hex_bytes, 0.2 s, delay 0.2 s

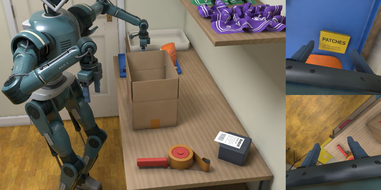R -212 699 1141, 1 100 0, 37 0 93, 70. L -11 973 2123, -1 100 1, 0 -1 100, 94. Base. Camera 1828, -1 53 85, 100 1 0

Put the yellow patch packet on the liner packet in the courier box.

8008008008008008005D87FE7FC88180080080025E800800800
